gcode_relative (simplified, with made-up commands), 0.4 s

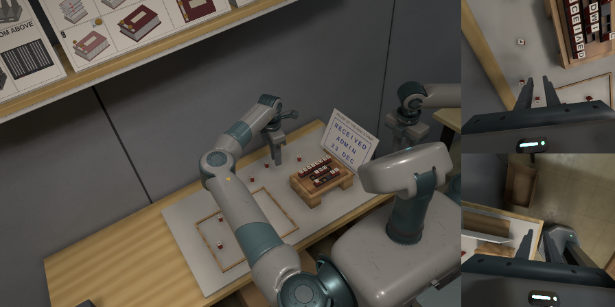R 397 -389 959, -1 0 -100, -100 -10 1, 28. L 682 -61 921, -1 0 -100, -99 17 1, 26. Base. Camera -229 418 1968, 69 -23 -69, -46 -87 -17

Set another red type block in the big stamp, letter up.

T1 G91 G1 X0.1 Y-0.3 Z-0.2
T2 G91 G1 X36.2 Y10.3 Z-21.1 A-0.1 B0.4 C-2.9 S26.0
